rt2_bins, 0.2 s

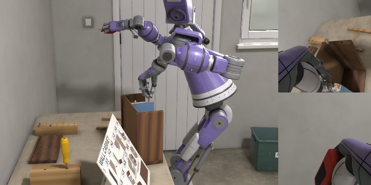R 557 -324 452, 67 -66 -34, 73 66 16, 33, tips -4 21 121, 21 65 124, 4 74 126, -16 67 122. L 183 429 278, -5 5 -100, -94 34 6, 0, tips 15 -40 125, 24 -55 126, 6 -52 125, -10 -41 61. Base. Camera -52 2050 791, 16 -94 -29, -99 -17 -1

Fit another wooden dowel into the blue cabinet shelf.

0 128 128 128 128 128 128 208 128 128 128 128 128 128 128 128 128 128 128 128 128 128 125 128 128 128 255 128 128 128 128 128 128 128 128 128 128 128 128 128 128 128
